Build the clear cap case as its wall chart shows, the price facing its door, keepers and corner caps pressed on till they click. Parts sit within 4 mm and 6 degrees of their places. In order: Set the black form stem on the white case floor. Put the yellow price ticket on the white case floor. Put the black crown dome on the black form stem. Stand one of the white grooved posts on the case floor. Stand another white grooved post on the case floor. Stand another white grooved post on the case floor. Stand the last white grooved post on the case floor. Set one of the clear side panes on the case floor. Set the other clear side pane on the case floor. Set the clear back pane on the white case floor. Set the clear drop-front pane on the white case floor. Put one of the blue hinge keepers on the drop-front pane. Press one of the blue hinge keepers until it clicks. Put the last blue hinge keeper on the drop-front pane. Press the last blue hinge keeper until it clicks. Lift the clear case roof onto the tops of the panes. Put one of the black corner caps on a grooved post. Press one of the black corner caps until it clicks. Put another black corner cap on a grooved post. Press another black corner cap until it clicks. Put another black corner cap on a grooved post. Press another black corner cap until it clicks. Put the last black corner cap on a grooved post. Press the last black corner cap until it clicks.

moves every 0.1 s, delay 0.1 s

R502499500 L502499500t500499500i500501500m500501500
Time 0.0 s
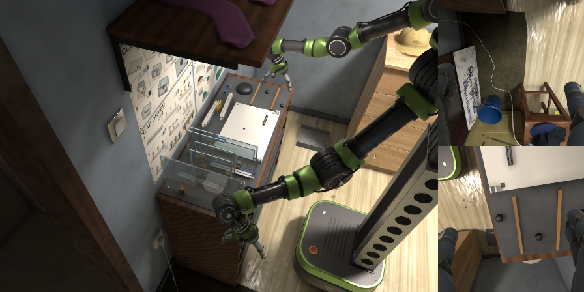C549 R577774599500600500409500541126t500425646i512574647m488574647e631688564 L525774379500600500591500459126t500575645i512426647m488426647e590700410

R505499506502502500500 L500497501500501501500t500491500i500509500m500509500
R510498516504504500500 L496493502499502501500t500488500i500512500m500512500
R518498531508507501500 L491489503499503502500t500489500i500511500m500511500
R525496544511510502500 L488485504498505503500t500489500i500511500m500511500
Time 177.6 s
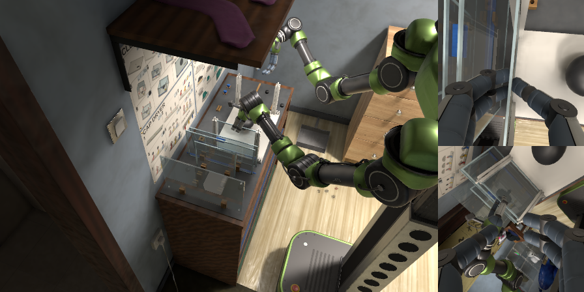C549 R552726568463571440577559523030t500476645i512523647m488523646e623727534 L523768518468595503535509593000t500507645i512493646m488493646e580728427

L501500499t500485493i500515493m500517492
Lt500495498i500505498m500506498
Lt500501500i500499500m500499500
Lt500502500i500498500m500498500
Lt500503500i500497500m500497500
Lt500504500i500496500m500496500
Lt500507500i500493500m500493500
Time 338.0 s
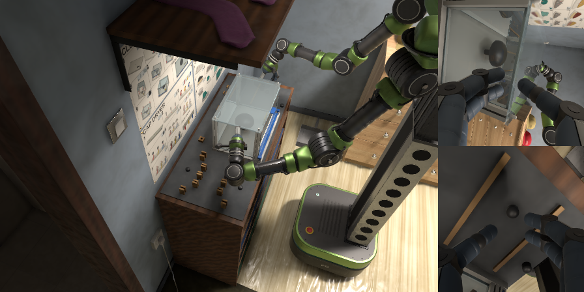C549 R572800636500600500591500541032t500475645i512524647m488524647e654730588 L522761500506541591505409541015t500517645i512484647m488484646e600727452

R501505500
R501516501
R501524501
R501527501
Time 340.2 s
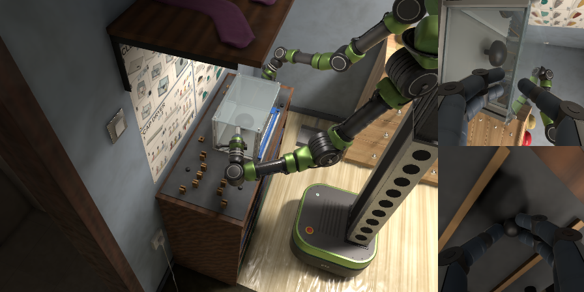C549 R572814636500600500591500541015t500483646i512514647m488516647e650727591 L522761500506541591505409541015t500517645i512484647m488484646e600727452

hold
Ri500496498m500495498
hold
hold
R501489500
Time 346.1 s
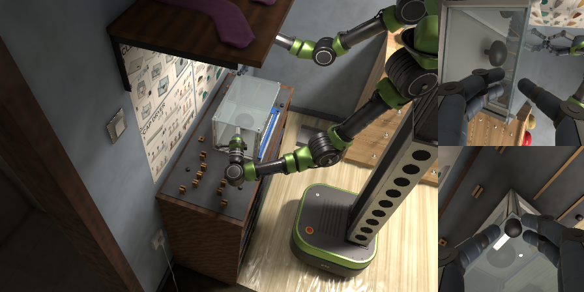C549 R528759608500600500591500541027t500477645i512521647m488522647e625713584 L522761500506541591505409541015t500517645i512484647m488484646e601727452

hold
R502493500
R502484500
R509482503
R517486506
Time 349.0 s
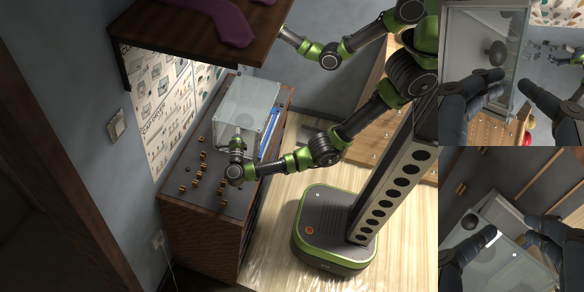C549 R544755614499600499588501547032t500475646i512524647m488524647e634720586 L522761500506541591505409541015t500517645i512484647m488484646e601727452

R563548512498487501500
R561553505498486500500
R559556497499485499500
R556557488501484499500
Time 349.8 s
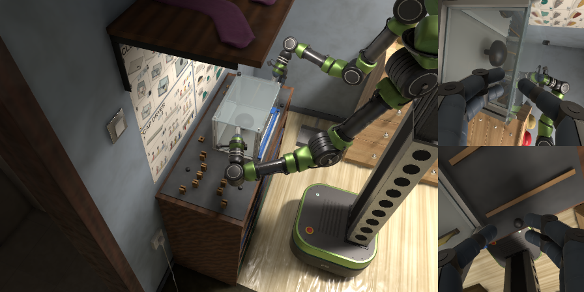C549 R585792612500600499565501576032t500475646i512524647m488524647e667737575 L523761500506541591505409541015t500517645i512484647m488484646e600727452

R525529482501491499500
R514516489501495500500
hold
R503502498500499500500
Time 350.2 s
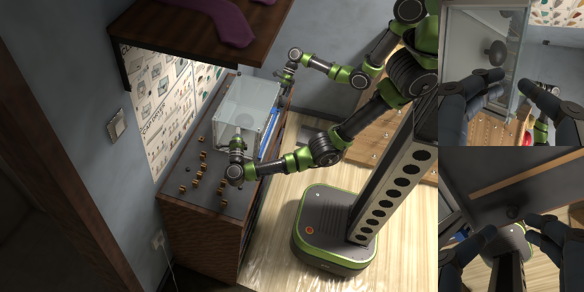C549 R591800607500600500559500581032t500475646i512524647m488524647e671738571 L523761500506541591505409541015t500517645i512484647m488484646e600727452

hold
hold
R501510500
R501521500
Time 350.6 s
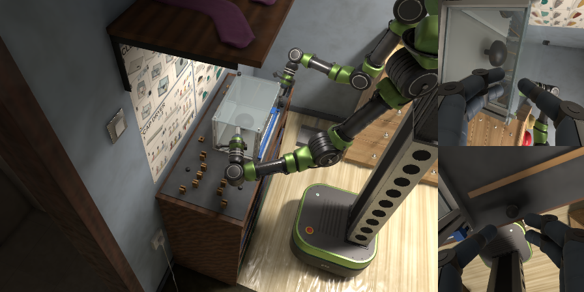C549 R591800607500600500558500581032t500475646i512524647m488524647e672738571 L522761500506541591505409541015t500517645i512484647m488484646e600727452

R501527500
R500527500
R501525500
R501522500
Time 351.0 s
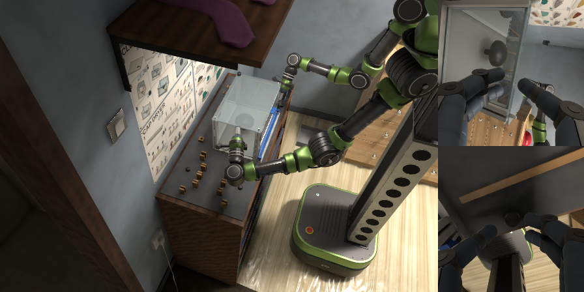C549 R591810607501600500558500581032t500475646i512524647m488524647e670738572 L522761500506541591505409541015t500517645i512484647m488484646e600727452

R501514500
R501507500
hold
R501500500
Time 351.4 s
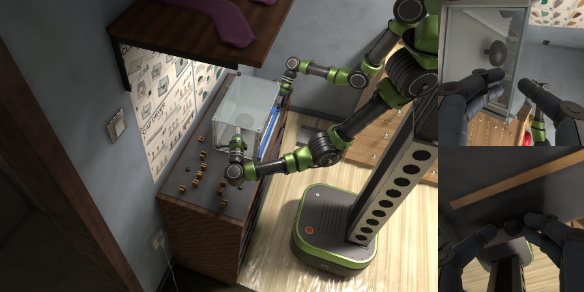C549 R591814607500600500558500581032t500475646i512524647m488524647e670738572 L522761500506541591505409541015t500517645i512484647m488484646e600727452

hold
Rt500505500i500495500m500494500
hold
Rt500505500i500495500
Rt500505500i500495500m500494500
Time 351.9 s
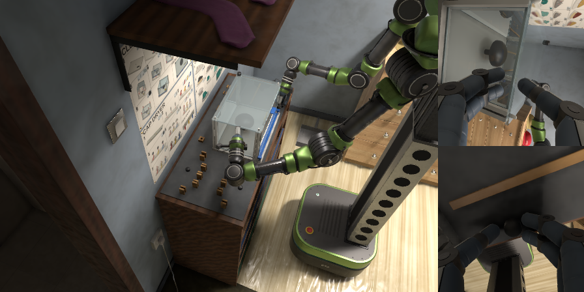C549 R591814607500600500558500581023t500479646i512520647m488519647e670738572 L522761500506541591505409541015t500517645i512484647m488484646e600727452

Rt500505500i500495500m500494500
Rt500505500i500495500m500494500
Rt500505500i500495500m500494500
Rt500500499i500494500m500499500
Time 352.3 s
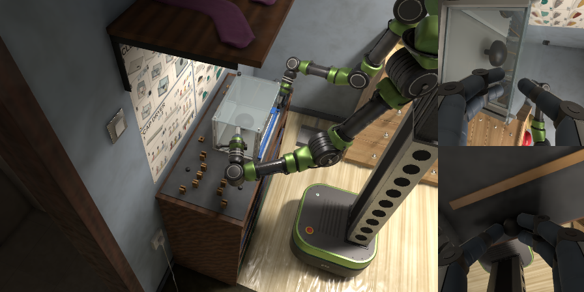C549 R591814607500600500558500581015t500483646i512515647m488515648e670738572 L522761500506541591505409541015t500517645i512484647m488484646e600727452

Rt500504498i500498499m500496498
Rt500507497i500496498m500494497
Rt500510497i500496497m500493497
Rt500507498i500496498m500495498
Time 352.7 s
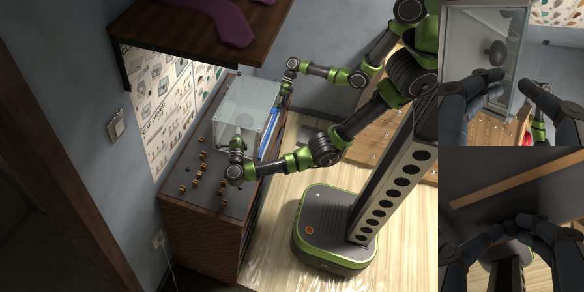C549 R591814607500600500558500581013t500483645i512514647m488513647e670738572 L522761500506541591505409541015t500517645i512484647m488484646e600727452

hold
hold
R501490500m500494498
R501478501t500507498
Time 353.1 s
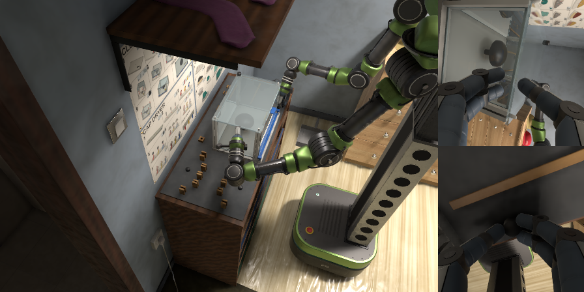C549 R591814607500600500558500581013t500484645i512515646m488514647e670738572 L522761500506541591505409541015t500517645i512484647m488484646e600727452

R501463502500501500500
R500451505499503500500
R499440508499506500500t500507497i500494498m500493498
R498432510499508500500t500508497m500493497
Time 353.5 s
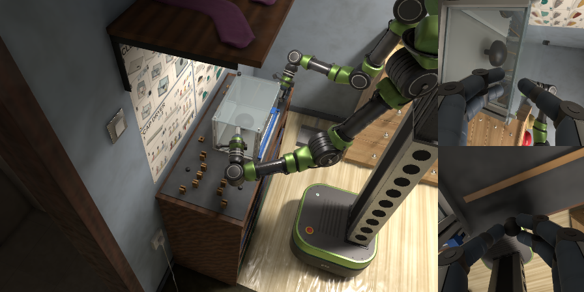C549 R591801608500600500560500580013t500484645i512515646m488514647e671738572 L523761500506541591505409541015t500517645i512484647m488484646e600727452

R496428508499510500500
R494427503499510500500t500508497
R490428494500509500500
R486429484500508500500
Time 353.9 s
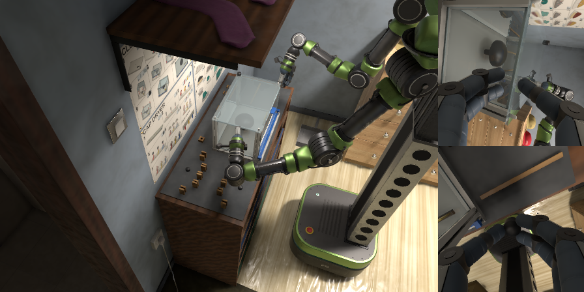C549 R589777610500600499568501573012t500484645i512514646m488513646e670738573 L523761500506541591505409541015t500517645i512484647m488484646e600727452

R482434473500507499500
R480439465500507499500
R479448458500506499500
R479458456500506500500
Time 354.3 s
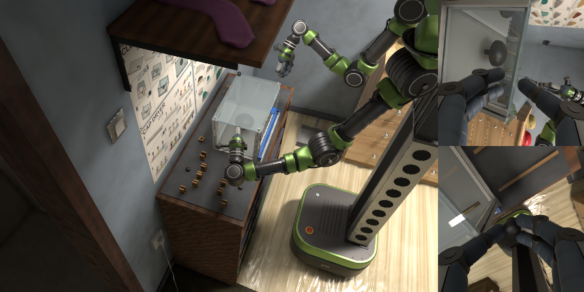C549 R583756601500600500574500567012t500484645i512514646m488513646e665736574 L522761500506541591505409541015t500517645i512484647m488484646e600727452

R483477464
R489494475
R495502487500501500500
R499503494
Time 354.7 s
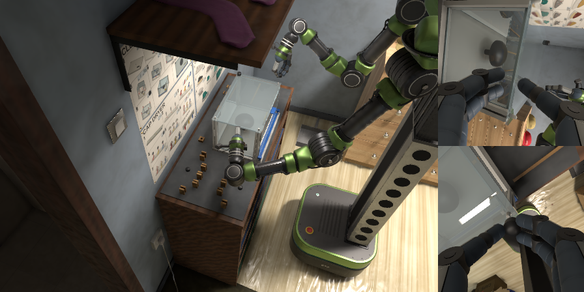C549 R577748590501600500577500564012t500484645i512514646m488513646e660735572 L522761500506541591505409541015t500517645i512484647m488484646e600727452

hold
hold
hold
R501508501
R500516502
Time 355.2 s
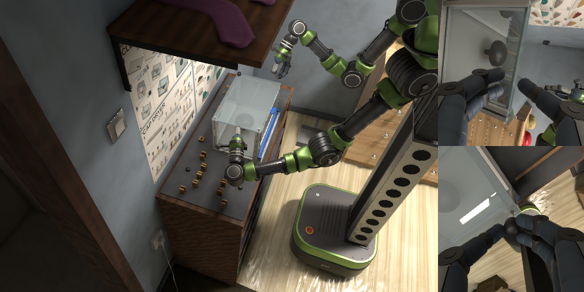C549 R577749589501600500577499563012t500484645i512514646m488513646e660736571 L522761500506541591505409541015t500517645i512484647m488484646e600727452

R500520502
R501517501
R502511500
hold
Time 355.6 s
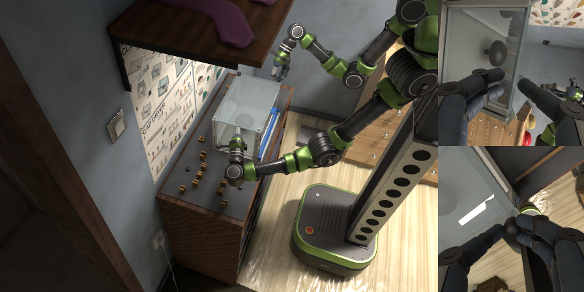C549 R577755589501600500577499563012t500484645i512514646m488513646e662736571 L522761500506541591505409541015t500517645i512484647m488484646e600727452

R501501500
hold
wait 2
R501501500
R501502500
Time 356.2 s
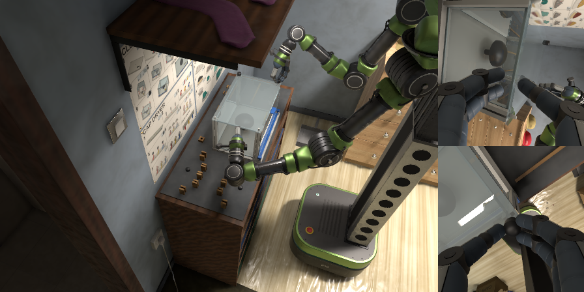C549 R577756589501600500577500563012t500484645i512514646m488513646e663736570 L522761500506541591505409541015t500517645i512484647m488484646e600727452

R501504500
R501504500
R501505500
R501505500
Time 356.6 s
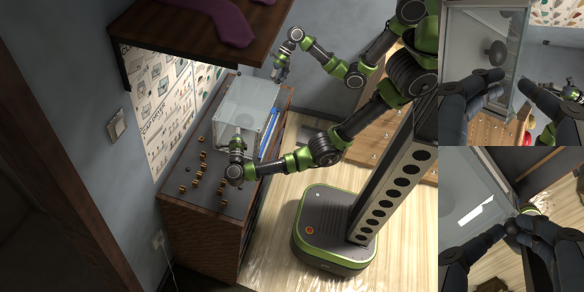C549 R577757589501600500577499563012t500484645i512514646m488513646e663736570 L522761500506541591505409541015t500517645i512484647m488484646e600727452

R502505500
hold
R502502500
hold
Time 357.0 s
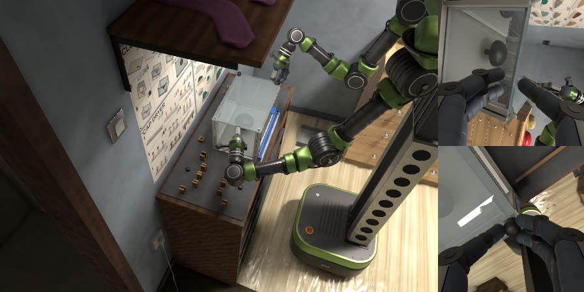C549 R577758589500600500577500563012t500484645i512514646m488513646e664737570 L522761500506541591505409541015t500517645i512484647m488484646e600727452

hold
Rt500504499i500496499m500497499
R501501501t500499500i500499500m500499500
Rt500498500i500502500m500501500
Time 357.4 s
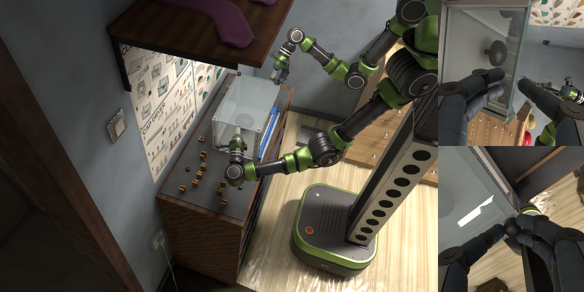C549 R577759589500600500577500563013t500484645i512515646m488514646e664737570 L522761500506541591505409541015t500517645i512484647m488484646e600727452

Rt500497500i500503500m500503500
Rt500497500i500504500m500504500
Rt500493500i500507500m500508500
Rt500495500m500507500
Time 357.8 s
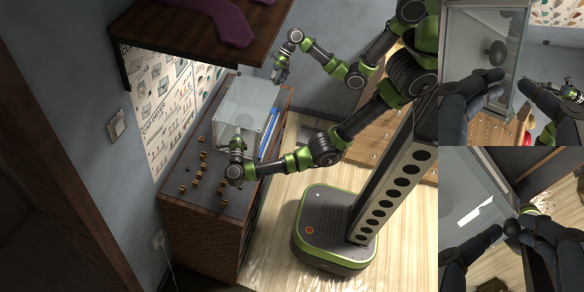C549 R577759589501600500577500563019t500481645i512518647m488517647e664737570 L522761500506541591505409541015t500517645i512484647m488484646e600727452

hold
hold
hold
R501494500
R501485500
